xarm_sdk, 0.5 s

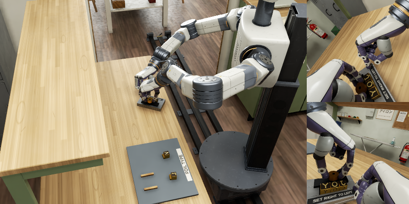R 546 139 27, -2 58 -81, 73 57 39, 0, tips 21 44 80, 17 51 125, 6 43 74, -10 40 66, -23 38 60. L 508 195 47, 0 1 -100, -98 18 0, 20, tips 16 -27 124, 24 -62 125, 6 -62 125, -10 -41 57, -21 -40 52. Base. Camera 326 1281 1004, 11 -74 -66, -99 -15 0
right.set_servo_cartesian([546.2, 139.0, 27.1, 154.6, -25.8, 139.5])
right.set_gripper_position(0)
right.move_thumb(20.8, 43.8, 80.4)
right.move_index(16.7, 50.6, 125.3)
right.move_middle(5.8, 43.3, 74.1)
right.move_ring(-9.9, 40.0, 65.7)
right.move_little(-22.7, 38.5, 59.8)
left.set_servo_cartesian([508.0, 195.1, 46.7, 179.9, 0.3, -100.6])
left.set_gripper_position(174)
left.move_thumb(15.6, -27.2, 124.1)
left.move_index(23.5, -62.2, 125.4)
left.move_middle(5.8, -61.5, 125.4)
left.move_ring(-9.8, -41.2, 57.4)
left.move_little(-21.4, -40.5, 52.1)
base.move(0.0, 0.0, 0.0)

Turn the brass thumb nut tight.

right.set_servo_cartesian([546.3, 137.7, 19.8, 155.5, -25.8, 139.0])
right.move_thumb(20.9, 43.8, 80.7)
right.move_index(15.7, 50.9, 124.3)
right.move_middle(5.8, 43.3, 74.0)
right.move_ring(-9.9, 40.0, 65.6)
right.move_little(-22.4, 38.5, 60.5)
left.set_servo_cartesian([508.5, 194.7, 45.5, 179.5, 0.0, -138.7])
left.set_gripper_position(41)
left.move_thumb(16.2, -42.4, 119.7)
left.move_index(22.5, -53.9, 122.9)
left.move_middle(5.7, -52.9, 122.0)
left.move_ring(-10.4, -43.7, 55.4)
left.move_little(-21.7, -42.1, 50.5)
base.move(0.0, -0.2, 0.0)
